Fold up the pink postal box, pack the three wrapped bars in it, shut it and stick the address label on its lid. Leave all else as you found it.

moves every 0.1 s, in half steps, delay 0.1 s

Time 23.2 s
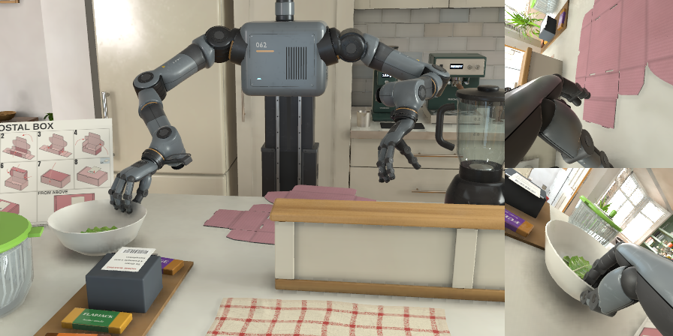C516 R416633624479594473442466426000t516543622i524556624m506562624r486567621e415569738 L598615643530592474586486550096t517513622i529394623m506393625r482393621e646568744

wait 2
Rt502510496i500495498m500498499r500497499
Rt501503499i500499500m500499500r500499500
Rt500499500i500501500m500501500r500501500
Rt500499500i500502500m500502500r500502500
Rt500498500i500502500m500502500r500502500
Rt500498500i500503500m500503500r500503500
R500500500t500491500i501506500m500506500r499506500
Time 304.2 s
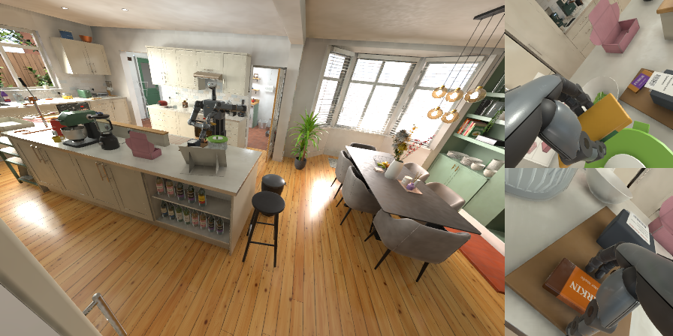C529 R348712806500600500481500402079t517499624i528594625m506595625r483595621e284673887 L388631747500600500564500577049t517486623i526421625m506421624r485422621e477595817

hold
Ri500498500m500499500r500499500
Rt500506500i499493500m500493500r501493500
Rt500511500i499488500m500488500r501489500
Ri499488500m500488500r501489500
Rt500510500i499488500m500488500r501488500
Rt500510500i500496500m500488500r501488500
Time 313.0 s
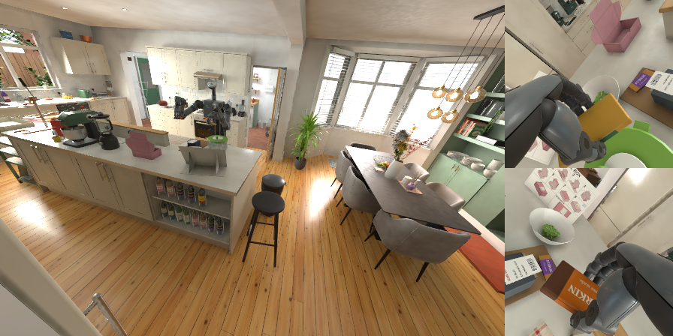C529 R288632772500600500520500402050t517510624i526577624m506577625r485577621e262645858 L390632747500600500562500578049t517486623i526421625m506421624r485422621e426655811

Li501508499r499502500 B493500526
R506496503 L506498503i501508499r499502500 B492500532
Li501508499r499502500 B490500538
L502500502i501507500r499502500 B489500543
Li501507500r499502499 B488499548
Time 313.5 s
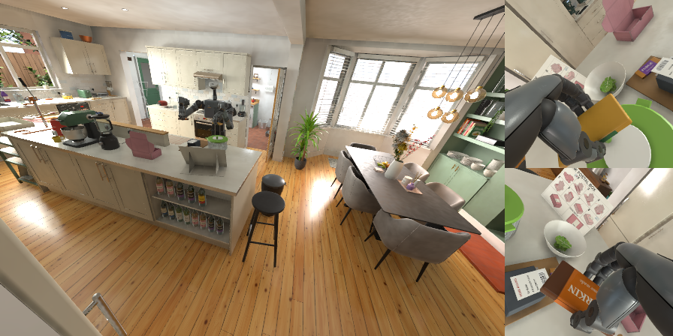C529 R305632767500600500531500405050t517510624i526577624m506577625r485577621e269645849 L410632755500600500552500585049t516486623i526421625m506421624r485421621e438655823

R502498500 L502498502t502486499i501508500r499502499 B486499554
Li501508499r499502500 B484499559
L504498504i501508499r499502500 B483499563
R502498504 Lt501485498i501508499r499501500 B483499567
Li501508499r499502500 B482499571
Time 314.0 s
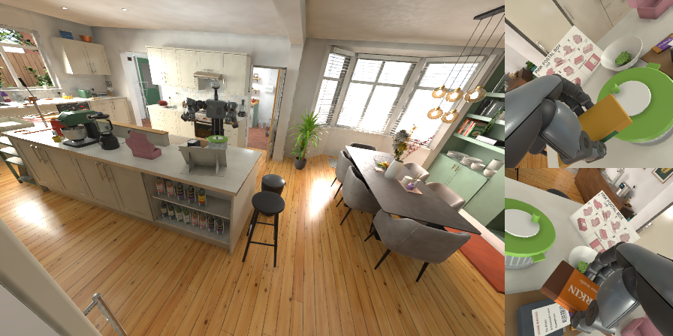C529 R338632764500600500552500415050t517510624i526577624m506577625r485577621e284644835 L443632776500600500531500595049t517486624i526421625m506421624r485422621e454656849

Li501508499r499502500 B480499574
Li501508499r499502500 B479498577
Li501508499r499502500 B479498581
Li501508499r499502500 B479498582
Li501508499r499502500 B478498582
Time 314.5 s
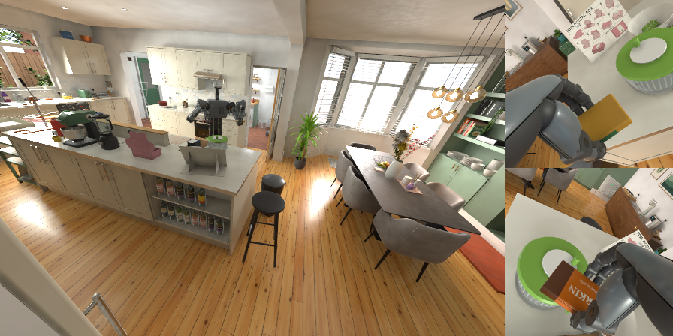C529 R381632771500600500575500434050t517510624i526577624m506577625r485577621e308645822 L477632814500600500502500600049t517486624i526421625m506421624r485422621e466656887

Li501508499r499502500 B478498583
Li501508499r499502500 B478498583
R498498502 Li501508499r499502500 B478498583
Li501508499r499502500 B478498582
Li501508499r499502500 B479498581
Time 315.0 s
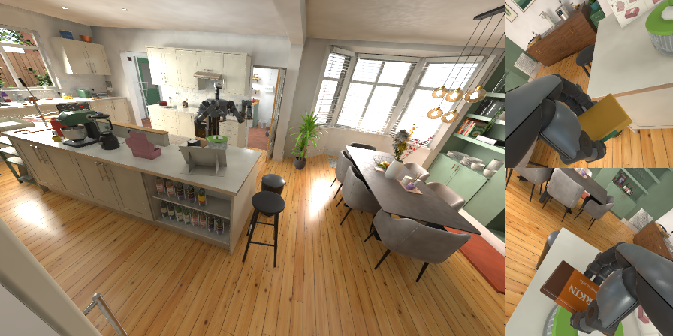C529 R421632792500600500592500461050t517510624i526577624m506577625r485577621e336644818 L499632863500600500470500595049t517486624i526421625m506421624r485422621e466656929

Li501508499r499502499 B479498579
Li501508499r499502499 B480498576
Li501508499r499502500 B481498573
Li501508499r499501500 B481498570
Rt500516499i500492499r499499500 Li501508499r499501500 B482498567
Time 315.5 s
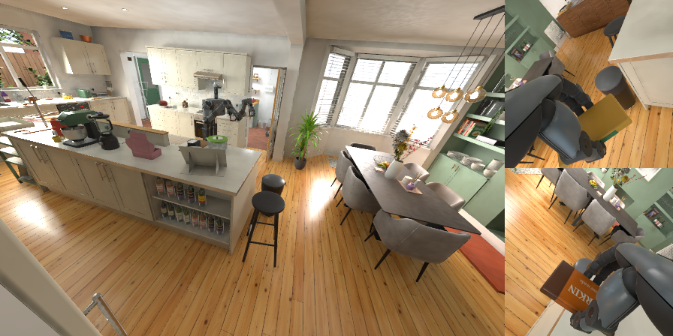C529 R451632822500600500599500490050t517510624i526577624m506577625r485577621e362644822 L505632912500600500443500582049t517486624i526421625m506421624r485422621e454656966

Li501508499r499502500 B483498563
Li501508499r499502500 B485498558
R498500498 Li501508499r499502500 B486498553
Li501508499r499502500 B487499548
Li501508499r499502500 B489499543
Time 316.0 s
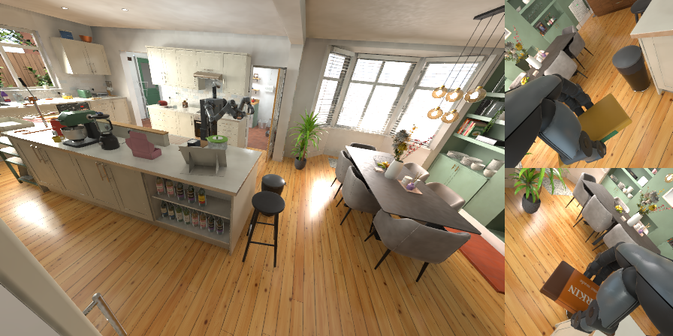C529 R467632849500600500599500512050t516510624i526577624m506577625r485577621e380645830 L499632950500600500427500568049t517486624i526421624m506421624r485422621e438656990

L498498498i501508500r499502500 B490499538
Li501508500r499502500 B492499533
R498498498 L500498498i501508499r499502500 B494499526
Li501508499r499502500 B495499519
L500500496i501508499r499502499 B496499514
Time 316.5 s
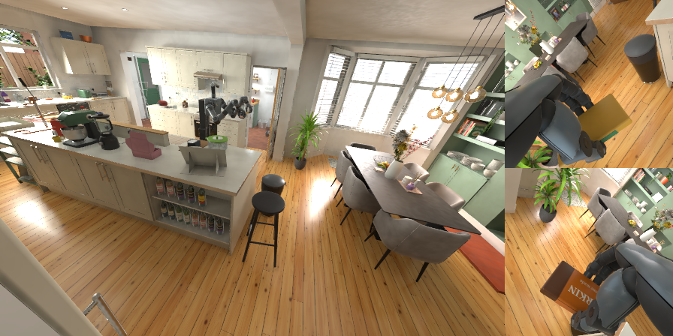C529 R472631864500600500597500523050t516510624i526577624m506577625r485577621e388645835 L493631967500600500419500559049t517486624i526421625m506421624r485422621e428655999

R498500496 L500500496i501508499r499502499 B498499508
R498500498 Li501508499r499502500 B501499503
Li501508499r499501500 B504499501
Rt502516499i500492499r499499500 Li501508499r499501500 B508499501
Li501508499r499502500 B512499502
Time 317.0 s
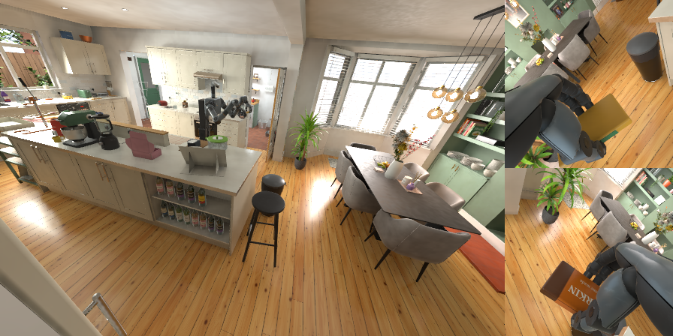C529 R474631864500600500597500524050t516510624i526577624m506577625r485577621e390645835 L495631968500600500419500559049t517486624i526421625m506421624r485421621e429655999

Li501508499r499502500 B515499504
Li501508499r499502500 B518499505
Li501508499r499502500 B522499506
Li501508499r499502500 B525499507
Li501508499r499502500 B528500509
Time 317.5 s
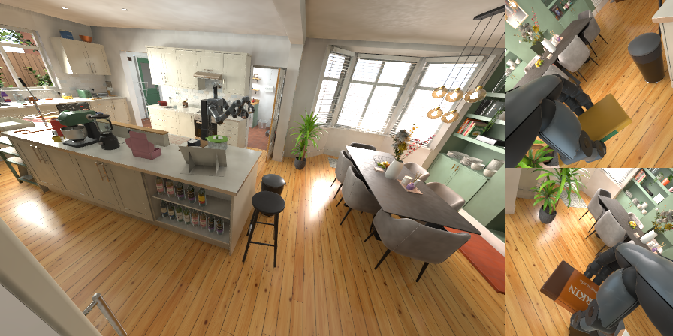C529 R483631861500600500597500523050t516510624i526577625m506577625r485577621e400645833 L505631964500600500420500559049t517486624i526421625m506421624r485422621e440655999

Li501508499r499502500 B532500510
Li501508500r499502500 B536500510
L502500500i501508500r499502500 B538501510
Li501508499r499502499 B541501510
Li501508499r499502499 B544501509
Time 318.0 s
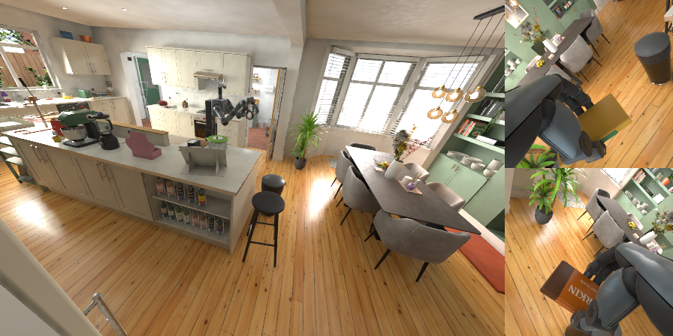C529 R504632858500600500597500524050t516510624i526577625m506577625r485577621e420645829 L524631961500600500419500559049t517486624i526421625m506421624r485422621e459655995

Li501508499r498502500 B547501507
Li501508499r498501500 B550501507
Li501508499r498501500 B553502506
Li501508499r498502500 B555502505
Li501508499r498502500 B557502503
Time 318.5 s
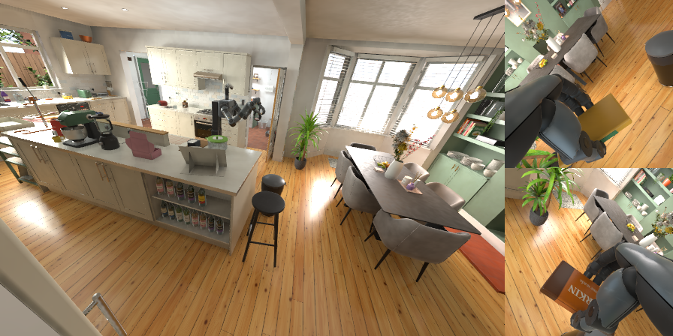C529 R532632855500600500597500525050t516510624i526577625m506577625r485577621e449645824 L552631958500600500418500558049t517486624i526421625m506421624r485421621e486655991

Li501508499r498502500 B558502501
Li501508499r498502500 B560502501
Li501508499r498502500 B562501500
Li501508499r498502500 B564501498
Li501508499r498502500 B566501499
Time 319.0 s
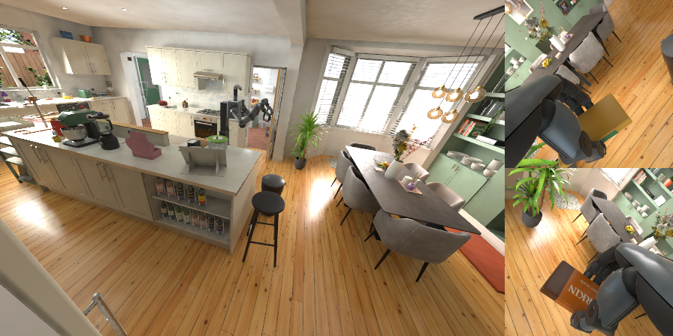C529 R566632850500600500597500526050t516510624i526577625m506577625r485577621e483645819 L585631953500600500418500557049t517486624i527421625m506421624r485421621e519655986

Li501508499r498502500 B567501499
Li501508500r498502500 B567501499
Li501508500r498502500 B568501499
Li501508499r498502500 B569501499
Li501508499r498502500 B570501499
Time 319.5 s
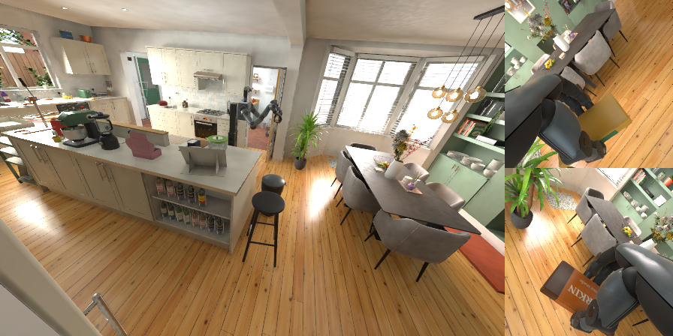C529 R604632844500600500597500526050t516510624i526577625m506577625r485577621e521645812 L622631948500600500418500557049t517486624i526421625m506421624r485421621e556655980

Li501508499r498502500 B570500499
Li501508499r498502500 B570500499
Li501508499r498502499 B569500500
Ri500491499r499499500 Li501508499r498502499 B569500501
Ri500491499r499499500 Li501508499r498502500 B568500500
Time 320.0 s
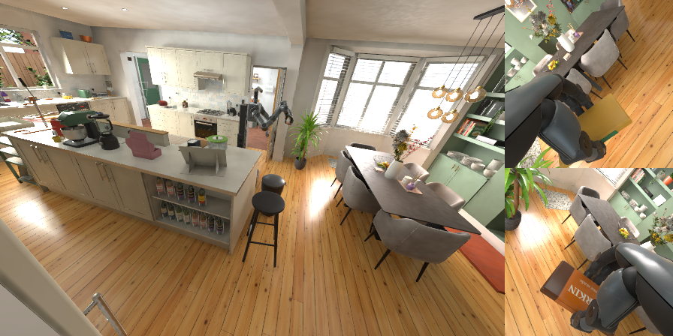C529 R642632837500600500597500526050t516510624i526577625m506577625r485577621e559645806 L660632941500600500418500557049t517486624i526421625m506421624r485422621e594655973

Ri500491499r499499500 Li501508499r498501500 B568500501
Ri500492499m500496500r499499500 Li501508499r498501500 B567500501
Ri500492499r499499500 Li501508499r498502500 B566500501
Ri500491498m500495499r499499500 Li501508499r498502500 B564500501
Ri500491499r499498500 Li501508499r498502500 B563500501
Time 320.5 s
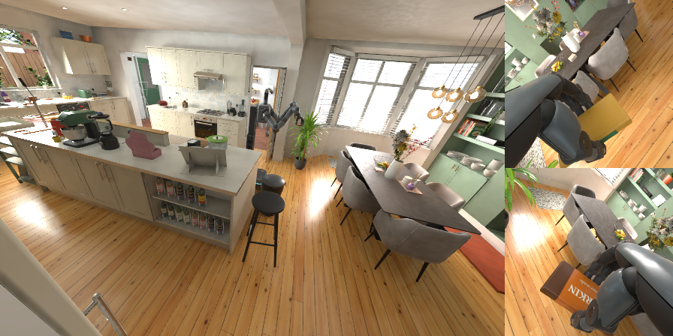C529 R679632832500600500596500526050t516511624i526577625m506577625r485577621e596645800 L697632935500600500418500557049t517486624i527421625m506421624r485421621e630655967

Ri500491499r499498500 Li501508500r498502500 B562500501
Ri500491499r499498500 Li501508500r498502500 B560500501
Ri500491499r499498500 Li501508499r498502500 B558500501
Ri500491499r499498500 Li501508499m499505500r498502500 B555500501
Ri500491499r499498500 Li501508499r498502500 B553500501
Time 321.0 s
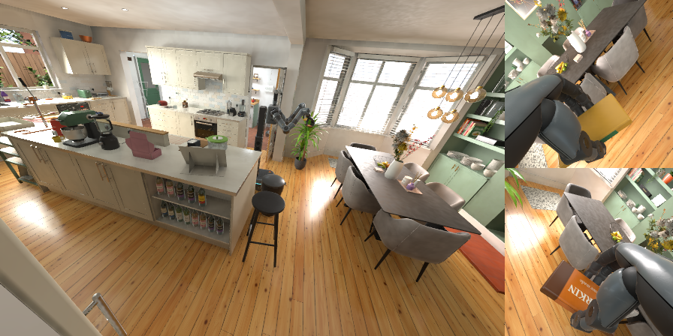C529 R712632827500600500596500527050t516510624i526577625m506577625r485577621e628645795 L729632930500600500417500556049t517486624i526421625m506421624r485421621e662655962

Ri500491499r499498500 Li501508499r498502500 B551500501
Ri500491498r499498500 Li501508499r498502500 B548500501
Ri500491498r499498500 Li501508499r498502500 B545500501
Ri500491499r499498500 Li501508499r498502500 B543500500
Ri500492499r499498499 Li501508499r498502500 B540500500
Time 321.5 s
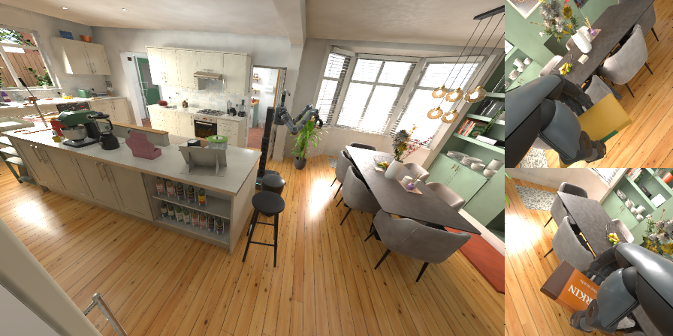C529 R737632823500600500596500527050t516510624i526577624m506577625r485577622e655645791 L755632927500600500417500556049t517486624i526421625m506421625r485421621e688655958

Ri500492499r499498499 Li501508499r498502499 B536500500
Ri500491499r499498500 Li501508499r498502499 B533500501
Ri500491499r499499500 Li501508499r498502500 B530500501
Ri500491499r499499500 Li501508499r498501500 B527500500
Ri500491498r499498500 Li501508499r498501500 B524500500
